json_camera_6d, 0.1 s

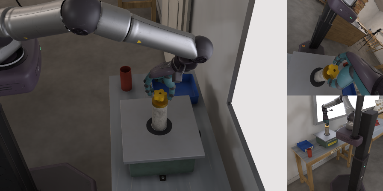R 56 -6 1143, 2 72 69, -90 -29 32, 53, tips 15 13 124, 24 81 126, 6 81 125, -10 40 65, -21 39 58. Camera 1098, -1 -72 -69
{"arm": {"position": [0.056, -0.006, 1.143], "rotation": [-0.433, 0.626, -0.648, -0.901, -0.289, 0.324], "gripper": 0.053, "thumb": [0.015, 0.013, 0.124], "index": [0.024, 0.081, 0.126], "middle": [0.006, 0.081, 0.125], "ring": [-0.010, 0.040, 0.065], "little": [-0.021, 0.039, 0.058]}}

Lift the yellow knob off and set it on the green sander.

{"arm": {"position": [0.056, -0.006, 1.143], "rotation": [-0.625, 0.544, -0.560, -0.781, -0.423, 0.460], "gripper": 0.054, "thumb": [0.015, 0.013, 0.124], "index": [0.024, 0.082, 0.126], "middle": [0.006, 0.082, 0.126], "ring": [-0.010, 0.040, 0.066], "little": [-0.021, 0.039, 0.060]}}
